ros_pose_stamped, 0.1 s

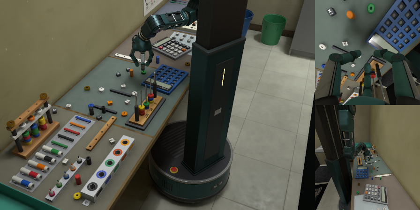R 123 261 132, -1 1 -100, -86 -50 0, 37, tips 0 -27 153, 23 13 152, -23 13 152. Base. Camera -1043 999 1008, 63 -45 -63, -58 -82 0
pose: {position: {x: 0.1228, y: 0.2607, z: 0.1316}, orientation: {x: -0.867, y: 0.499, z: 0.008, w: 0.003}}
gripper: {position: 0.0366}
thumb: {thumb_x: 0.0000, thumb_y: -0.0268, thumb_z: 0.1525}
index: {index_x: 0.0230, index_y: 0.0133, index_z: 0.1521}
middle: {middle_x: -0.0229, middle_y: 0.0132, middle_z: 0.1524}
base: {forward: 0.0000, left: 0.0000, turn_left: 0.000}

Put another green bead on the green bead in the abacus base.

pose: {position: {x: 0.1706, y: 0.2283, z: 0.1130}, orientation: {x: -0.866, y: 0.499, z: 0.001, w: 0.002}}
gripper: {position: 0.0362}
thumb: {thumb_x: 0.0000, thumb_y: -0.0266, thumb_z: 0.1526}
index: {index_x: 0.0230, index_y: 0.0132, index_z: 0.1530}
middle: {middle_x: -0.0223, middle_y: 0.0133, middle_z: 0.1521}
